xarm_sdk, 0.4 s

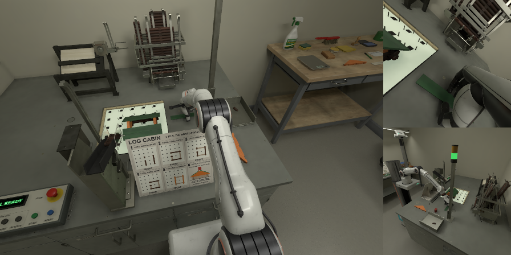R 895 -8 799, -1 -7 -100, 100 1 -1, 15, tips 24 40 154, 25 91 156, 9 61 100, -14 57 90, -30 56 81. Base. Head -12 47. Camera 21 140 1641, 67 -14 -73, -21 -98 0
arm.set_servo_cartesian([894.5, -8.2, 798.8, -179.7, 3.9, 90.3])
arm.set_gripper_position(95)
arm.move_thumb(24.0, 39.5, 153.8)
arm.move_index(24.6, 90.8, 155.7)
arm.move_middle(9.3, 61.3, 100.0)
arm.move_ring(-14.0, 57.0, 89.6)
arm.move_little(-29.9, 56.4, 80.8)
base.move(0.0, 0.0, 0.0)
head.move(-11.9, 47.0)

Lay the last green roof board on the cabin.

arm.set_servo_cartesian([895.3, -7.7, 817.0, -179.7, 3.7, 90.1])
arm.set_gripper_position(2)
arm.move_thumb(25.0, 45.2, 152.9)
arm.move_index(25.2, 86.2, 154.3)
arm.move_middle(9.3, 61.4, 92.8)
arm.move_ring(-13.9, 58.1, 82.9)
arm.move_little(-29.8, 58.2, 75.3)
base.move(0.0, -0.1, 0.0)
head.move(-11.8, 46.9)
